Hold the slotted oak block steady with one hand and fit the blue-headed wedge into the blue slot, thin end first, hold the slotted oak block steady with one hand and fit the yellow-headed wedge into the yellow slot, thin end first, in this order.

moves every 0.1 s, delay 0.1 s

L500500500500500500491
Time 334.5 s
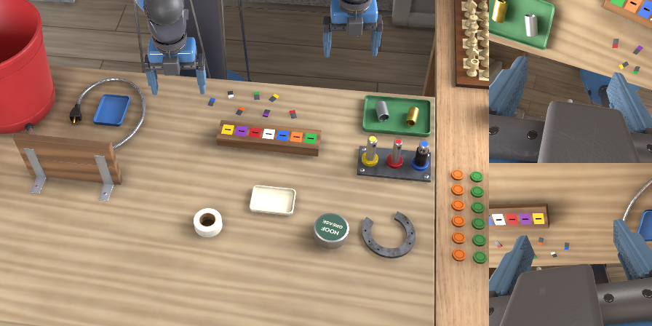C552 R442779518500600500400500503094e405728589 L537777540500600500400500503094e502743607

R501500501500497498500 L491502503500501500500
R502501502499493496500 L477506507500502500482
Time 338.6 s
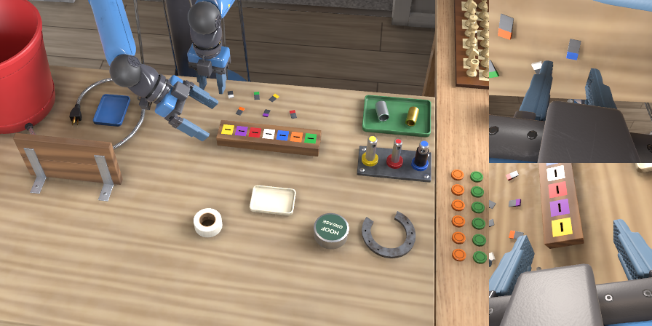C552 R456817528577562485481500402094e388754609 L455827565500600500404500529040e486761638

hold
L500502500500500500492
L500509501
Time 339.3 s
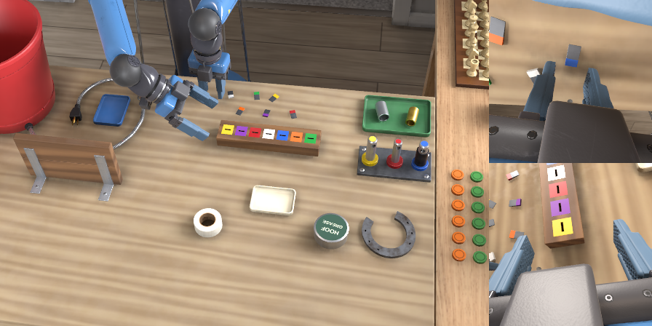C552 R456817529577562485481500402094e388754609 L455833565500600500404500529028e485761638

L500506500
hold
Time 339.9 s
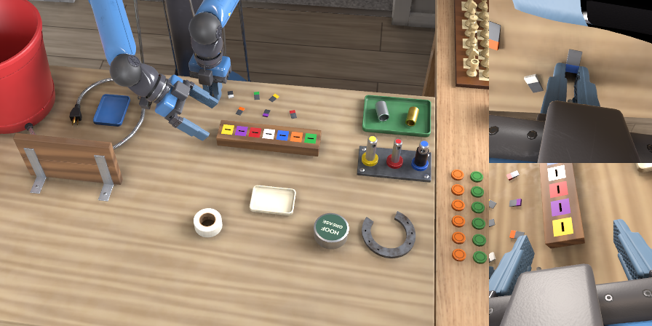C552 R456817529577562485481500402094e388754609 L455835565500600500404500529013e485761637

hold
L500502500
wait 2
L500496500500500500508
L500491500
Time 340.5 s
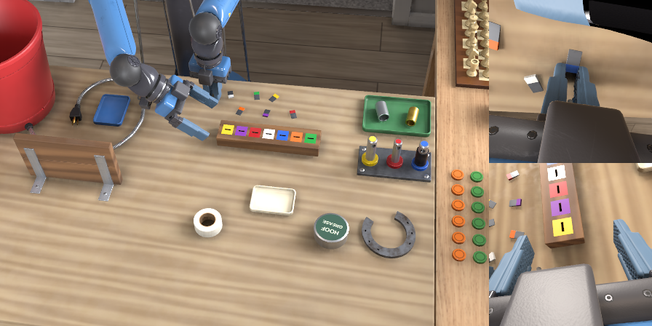C552 R456817529577562485481500402094e388754609 L455835565500600500404500529013e485761637

L500493500
L500497501
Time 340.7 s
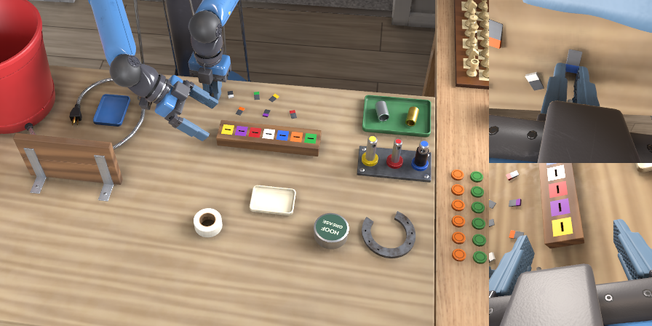C552 R456817528577562485481500402094e388754609 L455833565500600500404500529013e485761638

L500499501
hold
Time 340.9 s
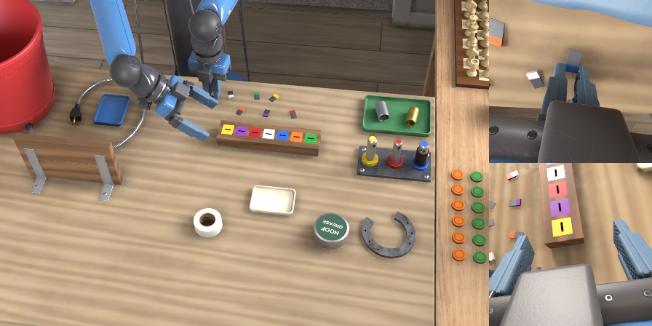C552 R456817528577562486481500402094e388754609 L455833565500600500404500529013e485761638

hold
hold
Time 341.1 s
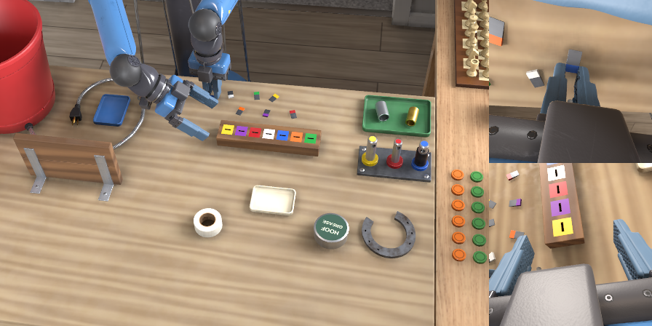C552 R456817529577562485481500402094e388754609 L455833565500600500404500529013e485761638

R509505504 L508495496
R517511507 L518490491501499500500
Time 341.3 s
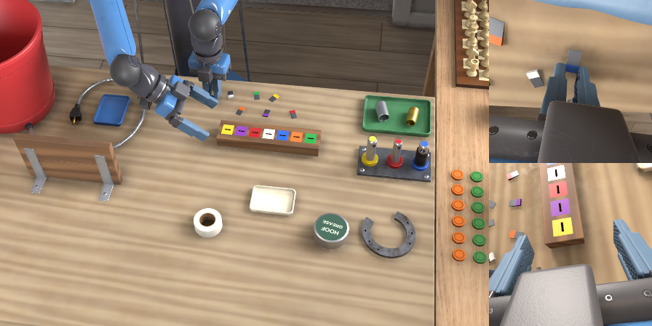C552 R456817529577562485481500402094e388754609 L455832565500600500404500529013e485761638

R516520507 L528491486502498499500
R511527505500500500480 L535494482503498499500
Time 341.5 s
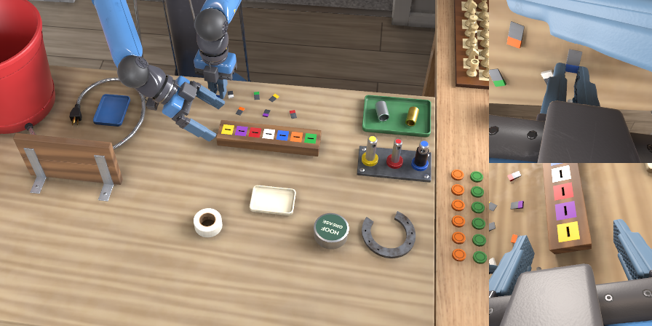C552 R460821530577562486481500402094e389754609 L460830562500600501404499528013e485761637

R506525502 L539495480505497499500
R501519500500500500460 L541496480507497498500
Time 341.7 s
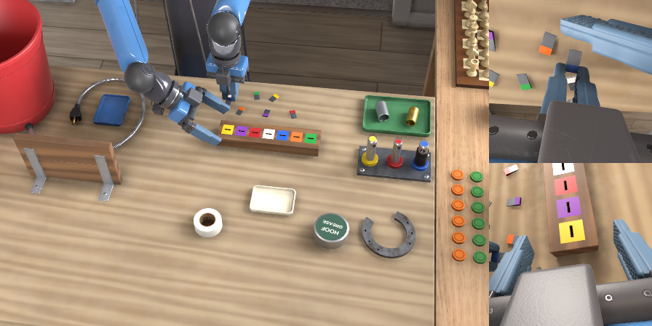C552 R462827532577562486482500402094e391752606 L468829558500600504404499527013e485761635

R499510500500500500460 L540496479510497497500
R499502500499500500460 L540496480512497496500
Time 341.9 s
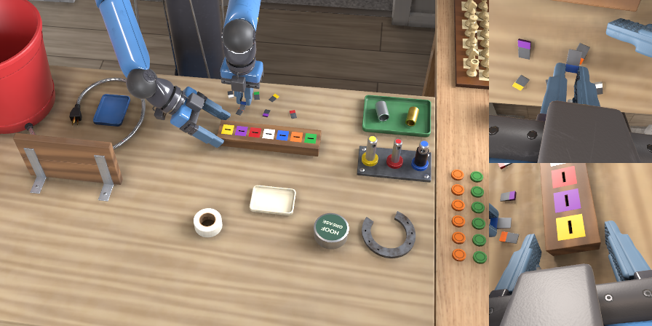C552 R462830531577562486482500402069e393751603 L478828553501599510403499524013e485760629

R499500500500500500460 L540496480513498496500
R500500500500500500490 L538497481514498496500
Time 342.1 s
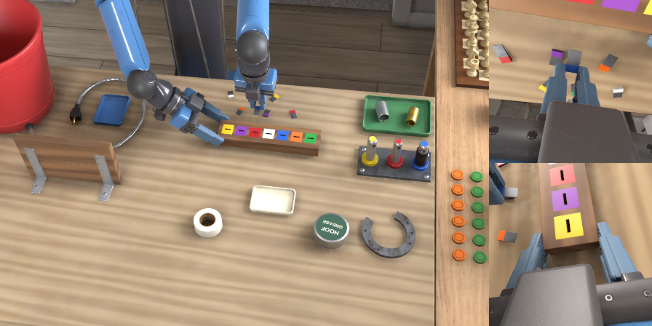C552 R462831531578561485482500402060e393750602 L486827549503598520402499522013e485759619

R500500500500500500490 L534499483514498496500
R500500500500500500490 L527502486512498497500
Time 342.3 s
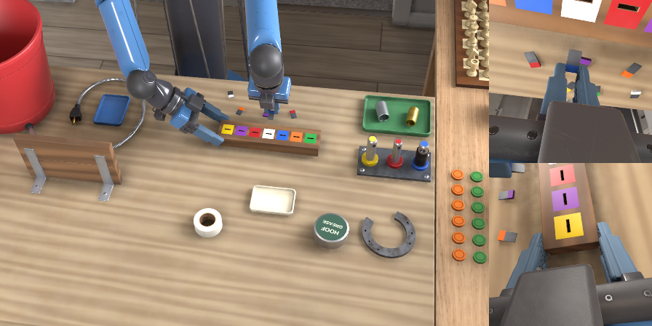C552 R462831531578561486482500402060e393750602 L495827545506595531402499520013e487755608

L518507491508499497500
L510510495505500498500
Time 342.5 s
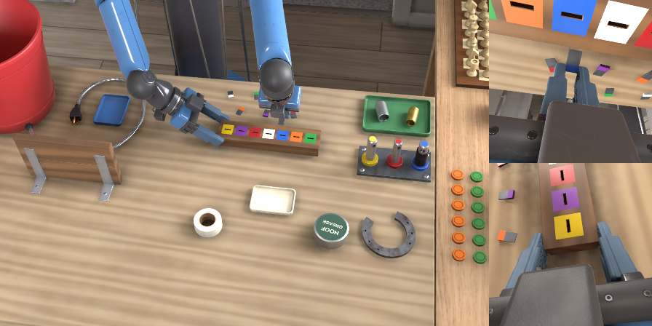C552 R462831531578561486482500402060e393750602 L500828542507592539402499519013e489750597

R500501500 L504507495
R500502500 L500501493
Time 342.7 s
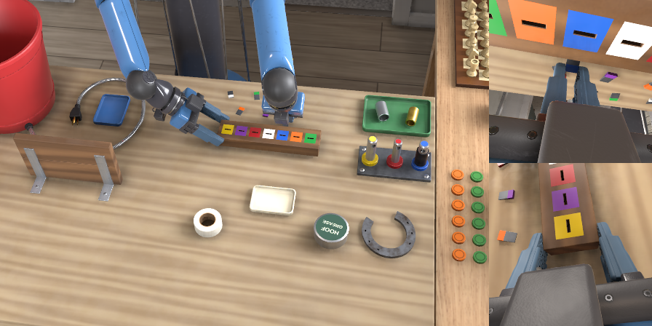C552 R462831531578561486482500402060e393750602 L502830541508590542402500519013e490747591

L498498494
L499495494499500500500
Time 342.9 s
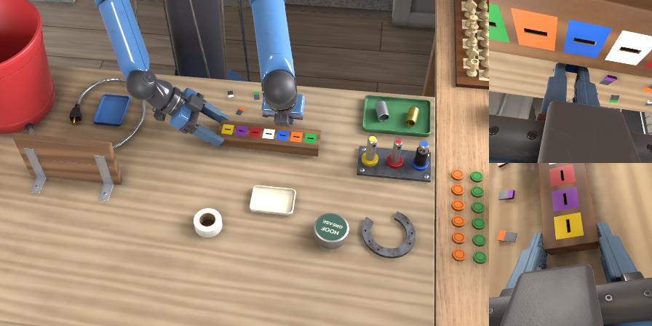C552 R462831531578561486482500402060e393750601 L501830539508591541402500519013e490745588

L499494495496500501500
L499494496493500502500
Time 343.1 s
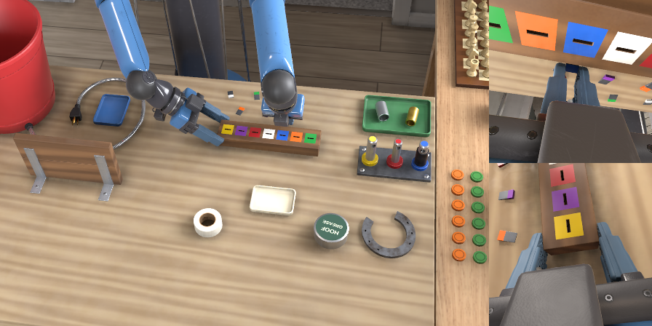C552 R462831531578561486481500402060e393750601 L501829538508591540402500519013e490745588

R500503501 L499493495488500502500
L499492493485500503500
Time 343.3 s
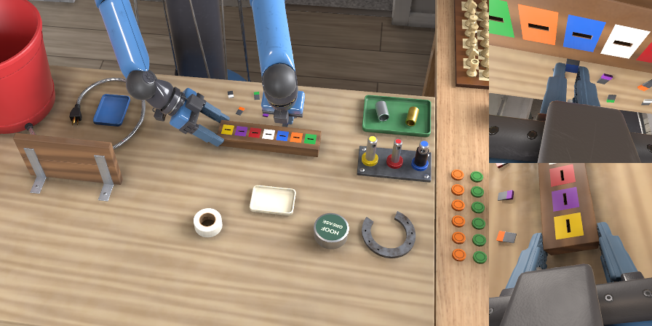C552 R462831531578561485481500402060e393750602 L501828537507594534402500519014e490747592

L499493493484500503508
L499495492483499503500
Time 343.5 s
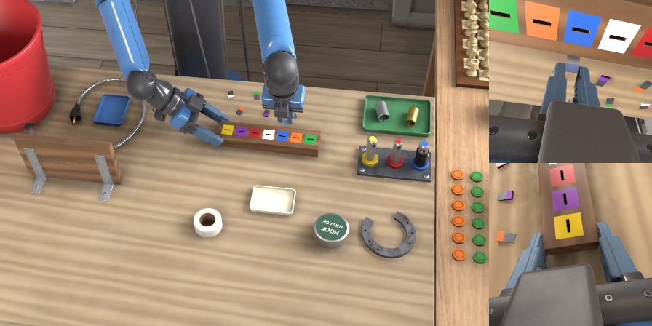C552 R462831531578561485481500402060e393750601 L501825536504598519402500519014e490753602

L499496493484500503500
L500496495487500502500
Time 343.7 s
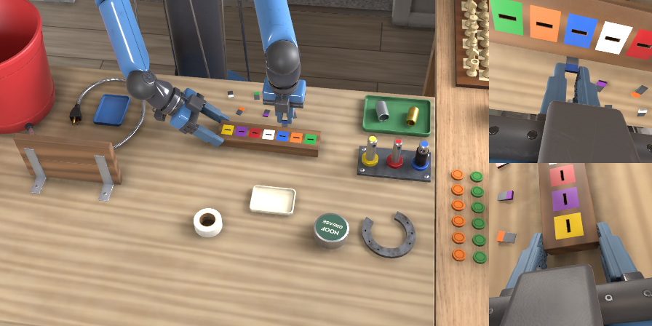C552 R462831531578561485481500402060e393750601 L500825535502600510402500519014e490754606

L500493497492500501500
L499489498497500501500
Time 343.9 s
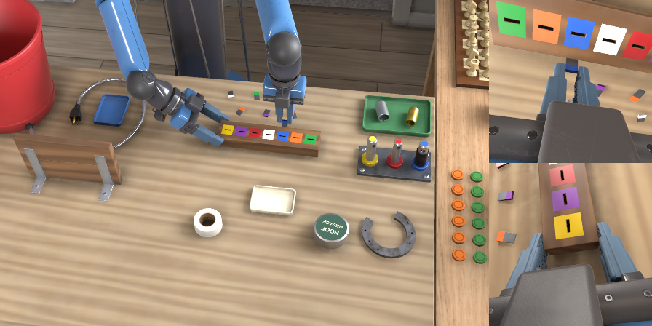C552 R462831531578561485481500402060e393750601 L500823534500600501402500519014e489756611

L499489494500500502500
L498491489501500503500
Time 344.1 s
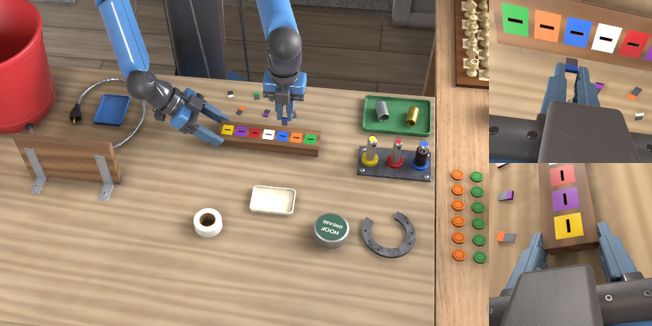C552 R462831531578561485481500402060e393750601 L500821533500600499402500519013e489757613

L497494484502500505500
L497499481501500506500
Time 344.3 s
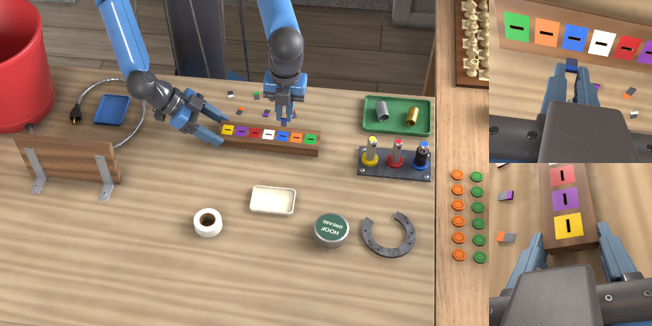C552 R462831531578561485481500402060e393750601 L500819530497600500402497519013e490756610

L498504486501500504500
L499506493
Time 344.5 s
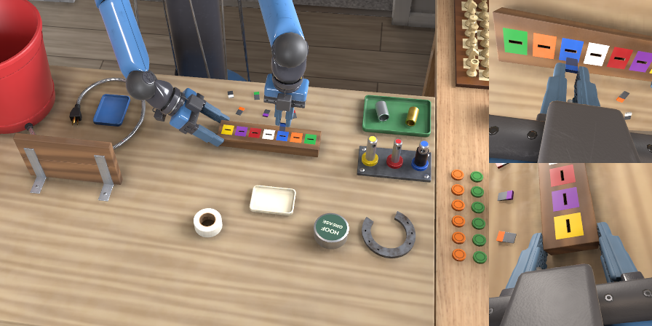C552 R462831531578561485481500402060e393750601 L499819526492600501402492519013e491754605

L500504498500500501500
hold
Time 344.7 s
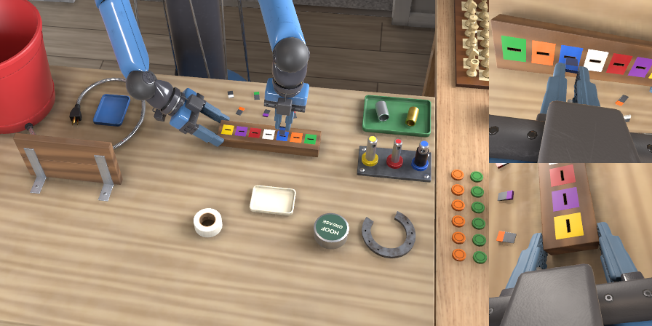C552 R462831531578561485481500402060e393750602 L499821525492600502402492519013e491753603

hold
hold
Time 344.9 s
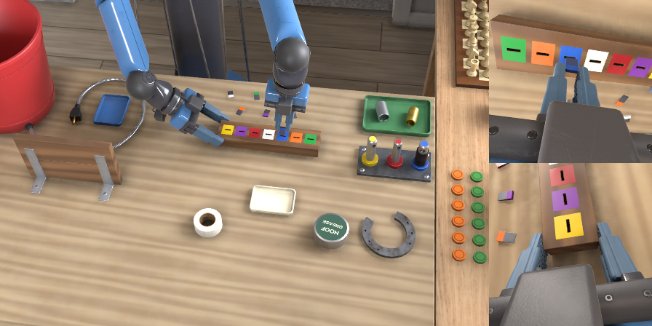C552 R462831531578561485481500402060e393750601 L499821525491600502402491519013e491753603

L500500500504500499490
L500501500507501498500
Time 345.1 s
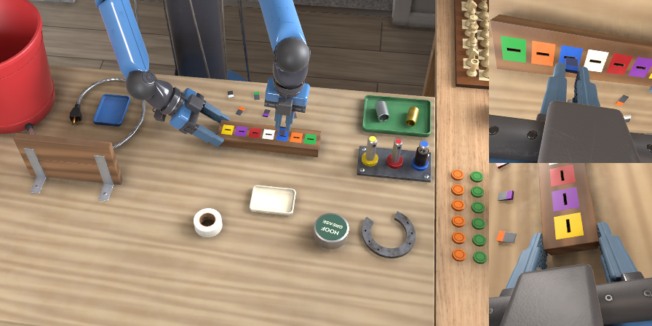C552 R462831531578561485481500402060e393750601 L499821526491600503402491519013e491753603

L500501500509502498500
L500500500508501499500
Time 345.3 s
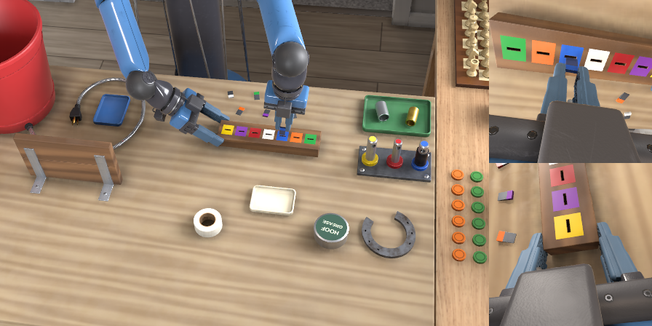C552 R462831531578561485481500402060e393750601 L499821526493599509402492519013e492752600

L500501500505501499500
L500503500
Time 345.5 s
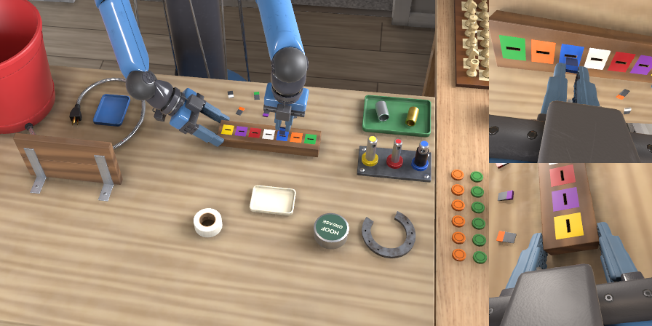C552 R462831531578561485481500402060e393750601 L499821526494599514402491519013e492750596

L500503499
L500504499
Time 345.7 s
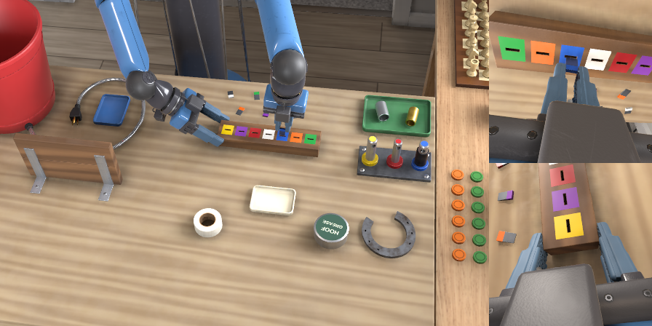C552 R462831531578561485481500402060e393750601 L499822526495599515402492520013e492749595

L501503499
hold
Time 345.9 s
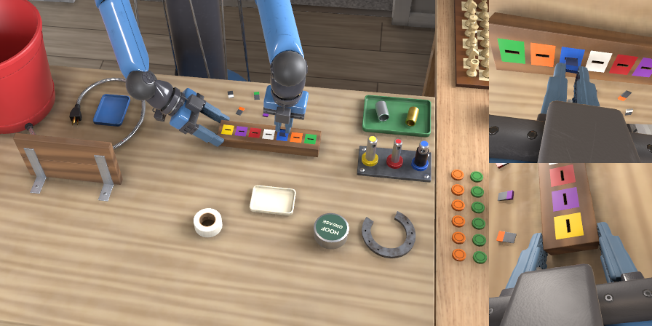C552 R462831531578561485481500402060e393750601 L499822525495599515402492520013e492749594

L502501500
L502502500
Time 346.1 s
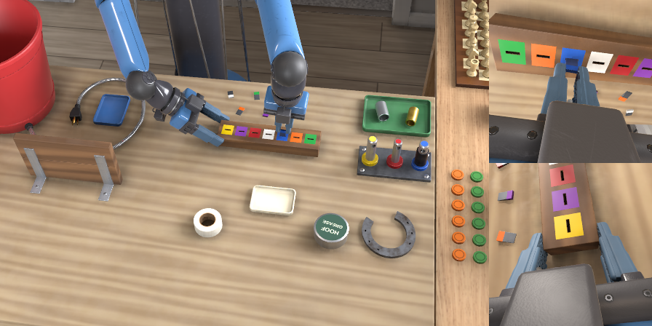C552 R462831531578561485481500402060e393750601 L499823525495599515402492520013e492749594

L500502500500499497500
L499503499499499494500
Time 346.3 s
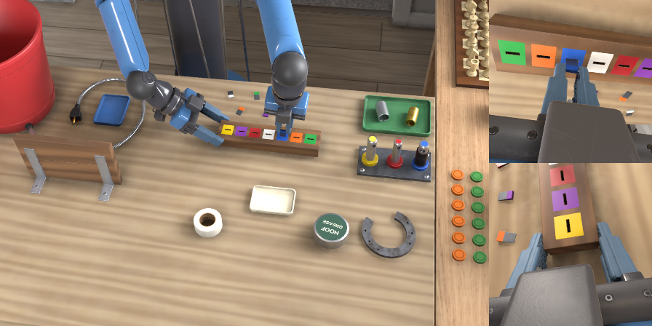C552 R462831531578561485481500402060e393750601 L499823525494599515402492520013e492749594

hold
hold
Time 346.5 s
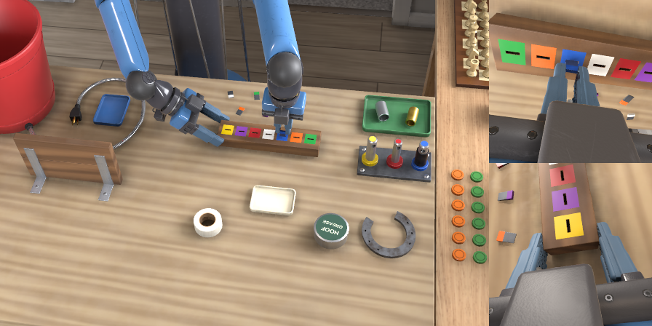C552 R462831531578561485481500402060e393750601 L499824525499599514402496519013e491749595

hold
L500502500499500498500
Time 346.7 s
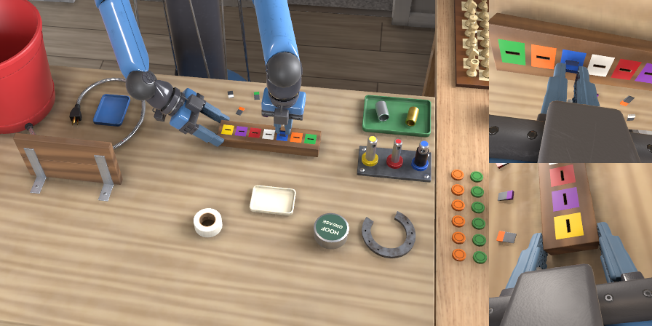C552 R462831531578561485481500402060e393750601 L499824525499599514402496519013e491749595

L500504500499500496500
L500506500
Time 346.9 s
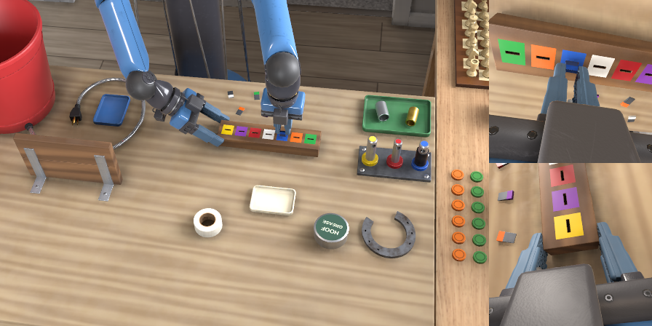C552 R462831531578561485481500402060e393750601 L499825526502599513402500519013e490750595

L500506499
L500505499
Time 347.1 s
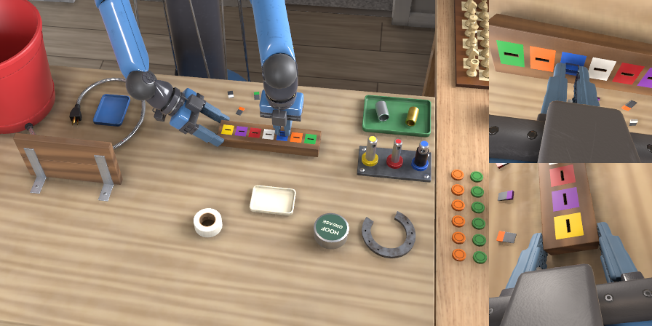C552 R462831531578561485481500402060e393750601 L499826526503599514402500519013e490749595

L500505500
hold
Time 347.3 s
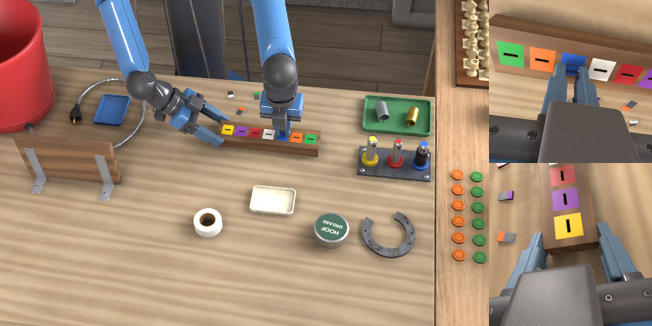C552 R462831531578561485481500402060e393750601 L499826526503599514402500519013e490749595

hold
L500503500
L500502500500500500512
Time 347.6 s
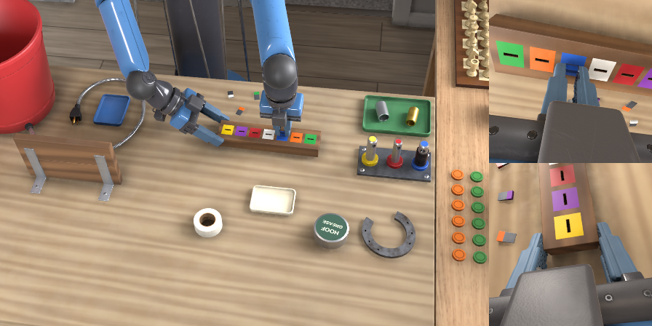C552 R462831531578561485481500402060e393750601 L499826526503599513402500519013e490749595

L500501500
hold
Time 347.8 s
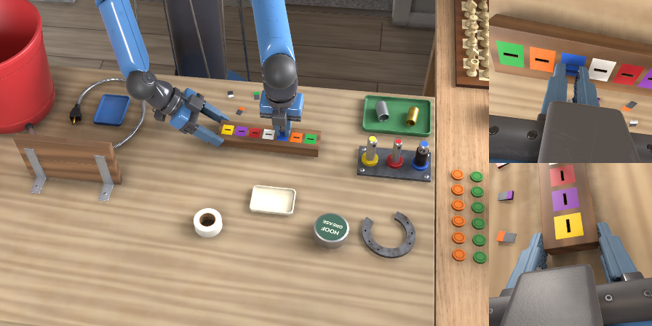C552 R462831531578561485481500402060e393750601 L499826526503599513402500519013e490749595

hold
hold
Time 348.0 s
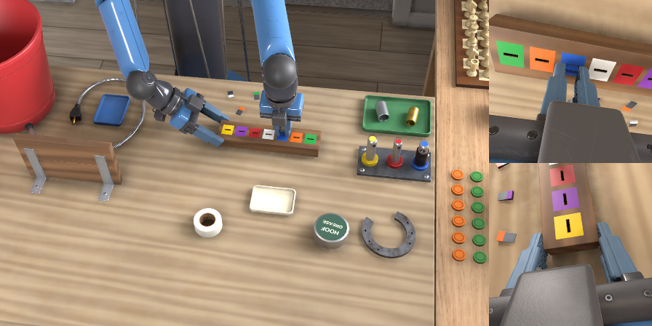C552 R462831531578561485481500402060e393750601 L499826526503599513402500519021e490749595

hold
L500499499
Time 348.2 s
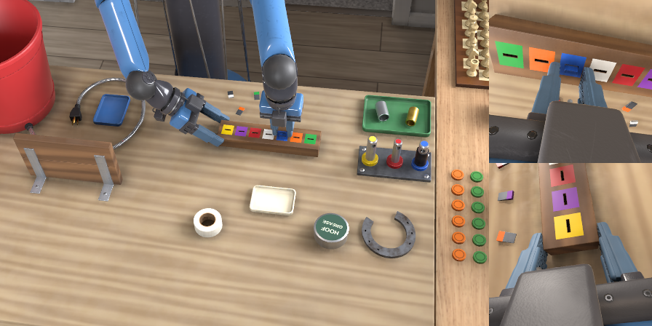C552 R462831531578561485481500402060e393750601 L499826526503599513402500519025e490749595

R500503502500500501500 L500494499
L500488501500501500503
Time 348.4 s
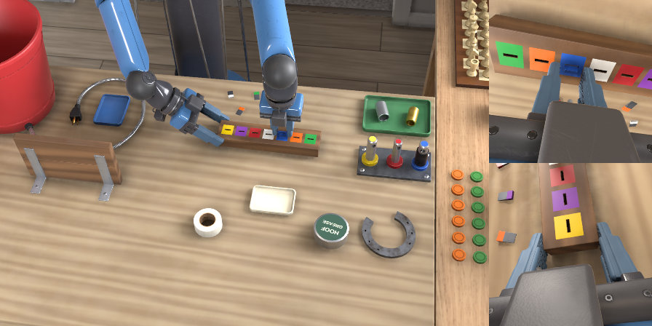C552 R462831531578561485481500402060e393750601 L499825525503599513402500519025e490750595

L500488510499505501500
L499491520499508501505
